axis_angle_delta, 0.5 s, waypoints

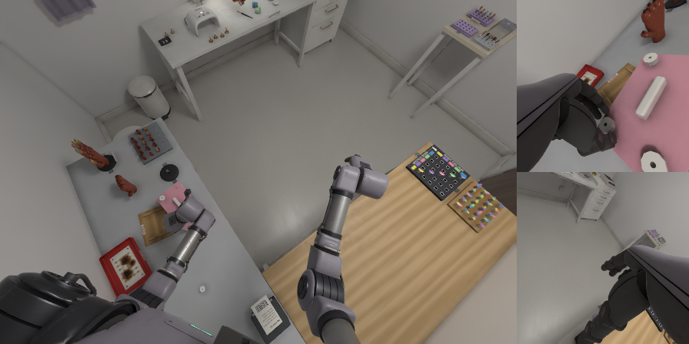R 597 -185 315, 0 0 -100, 100 0 0, 96, tips 15 -12 123, 26 105 124, 5 106 125, -16 106 122, -40 102 103. L 199 388 134, 1 0 -100, 63 -77 1, 32, tips 15 -23 124, 23 -70 125, 5 -70 125, -11 -40 66, -27 -37 59. Base. Camera 212 21 1052, 34 14 -93, 38 -93 0

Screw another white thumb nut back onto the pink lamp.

right position: 0.0 0.0 0.0; rotation: 0.42 0.91 -0.02 0.1
left position: 0.0 0.0 0.0; rotation: -0.04 0.03 1.00 13.6; gripper: 3.2; thumb: 0.0 0.0 0.0; index: 0.0 -0.1 -0.1; middle: 0.0 0.0 0.0; ring: 0.0 0.0 -0.1; little: 0.0 0.0 0.0
base: 0.0 0.0 0.0
